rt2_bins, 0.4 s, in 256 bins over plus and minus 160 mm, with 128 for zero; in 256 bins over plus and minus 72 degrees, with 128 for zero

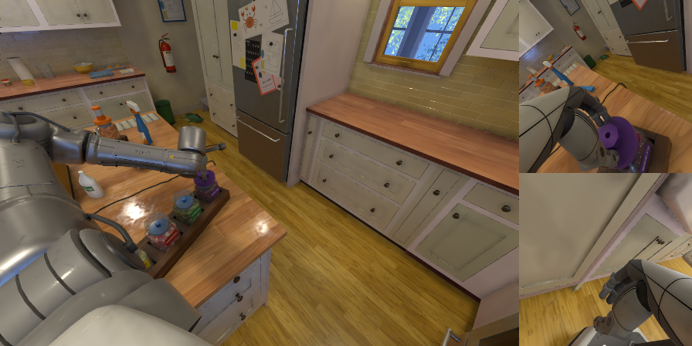R -19 -318 472, 0 0 -100, -93 -37 0, 30, tips 15 28 134, 25 74 135, 6 74 135, -11 74 131. L 495 584 1087, 0 -1 -100, -51 -86 0, 50, tips 13 -18 134, 26 -84 135, 7 -84 135, -11 -43 71. Base. Head 35 40. Camera 123 51 1599, 63 44 -65, 57 -82 0

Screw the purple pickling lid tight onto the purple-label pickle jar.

0 128 128 128 128 128 128 182 128 128 128 128 128 128 128 128 128 128 128 128 127 128 128 128 128 128 132 128 128 128 128 128 128 128 128 128 128 128 128 128 128 128 128 128
